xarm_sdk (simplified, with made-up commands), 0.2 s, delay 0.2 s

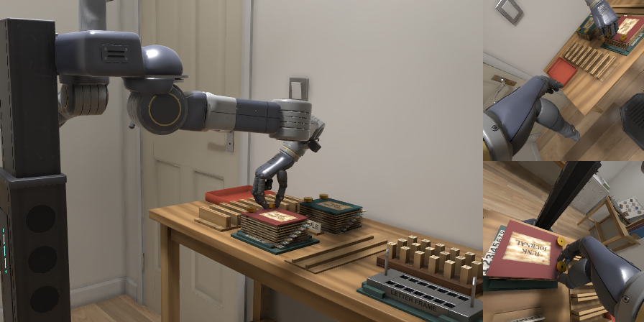R 493 -70 75, 0 0 -100, -95 33 0, 18, tips 15 29 124, 24 63 126, 6 62 125, -10 40 63, -21 39 57. L 307 276 259, -12 0 -99, -96 24 12, 96, tips 15 12 123, 21 -106 124, 4 -106 125, -13 -107 122, -28 -104 102. Base. Camera -396 -1170 443, 57 80 -18, 81 -58 2
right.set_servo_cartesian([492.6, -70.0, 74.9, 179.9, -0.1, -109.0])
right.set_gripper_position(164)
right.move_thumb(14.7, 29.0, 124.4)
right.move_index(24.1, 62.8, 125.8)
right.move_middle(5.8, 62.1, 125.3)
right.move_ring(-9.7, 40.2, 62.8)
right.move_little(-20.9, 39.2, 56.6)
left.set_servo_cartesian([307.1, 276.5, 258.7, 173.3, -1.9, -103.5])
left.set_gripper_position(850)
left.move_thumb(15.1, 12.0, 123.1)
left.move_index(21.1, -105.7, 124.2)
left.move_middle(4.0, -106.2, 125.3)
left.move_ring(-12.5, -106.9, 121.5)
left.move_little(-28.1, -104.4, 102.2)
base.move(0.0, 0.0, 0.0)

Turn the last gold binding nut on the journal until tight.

right.set_servo_cartesian([493.0, -70.6, 74.1, 180.4, 0.0, -147.0])
right.set_gripper_position(28)
right.move_thumb(16.0, 43.3, 120.5)
right.move_index(22.8, 54.1, 122.7)
right.move_middle(5.9, 55.6, 122.3)
right.move_ring(-9.7, 40.2, 58.9)
right.move_little(-20.8, 39.3, 54.0)
left.set_servo_cartesian([306.9, 276.4, 258.6, 173.2, -1.8, -103.5])
base.move(-0.2, 0.1, 0.0)
